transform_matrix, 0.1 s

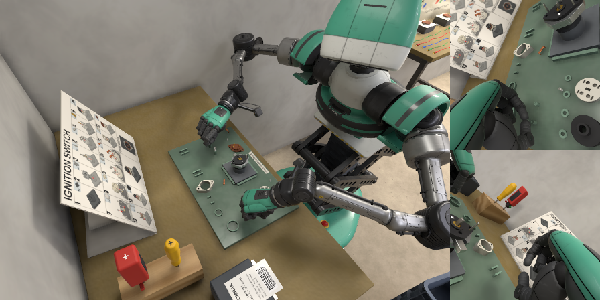R 598 -121 90, 59 14 -79, 65 51 57, 3, tips 18 34 106, 18 60 108, 6 43 74, -10 40 66, -21 39 60. L 585 147 30, 9 8 -99, -65 76 0, 0, tips 17 -37 107, 20 -52 108, 7 -43 68, -9 -41 60, -22 -40 55. Base. Camera 851 440 745, -34 -58 -74, -87 50 0
right matrix: -0.485 0.645 0.591 0.598 0.849 0.510 0.139 -0.121 -0.212 0.569 -0.795 0.090; gripper: 0.003; thumb: 0.018 0.034 0.106; index: 0.018 0.060 0.108; middle: 0.006 0.043 0.074; ring: -0.010 0.040 0.066; little: -0.021 0.039 0.060
left matrix: -0.756 -0.647 0.092 0.585 -0.642 0.762 0.082 0.147 -0.123 0.002 -0.992 0.030; gripper: 0.000; thumb: 0.017 -0.037 0.107; index: 0.020 -0.052 0.108; middle: 0.007 -0.043 0.068; ring: -0.009 -0.041 0.060; little: -0.022 -0.040 0.055
base: 0.000 0.000 0.000

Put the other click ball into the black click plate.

right gripper: 0.002; index: 0.018 0.059 0.108; middle: 0.006 0.044 0.074
left matrix: -0.737 -0.670 0.090 0.582 -0.665 0.742 0.085 0.137 -0.123 0.003 -0.992 0.034; thumb: 0.018 -0.040 0.105; index: 0.019 -0.050 0.107; middle: 0.007 -0.043 0.069; ring: -0.010 -0.041 0.060; little: -0.021 -0.040 0.055
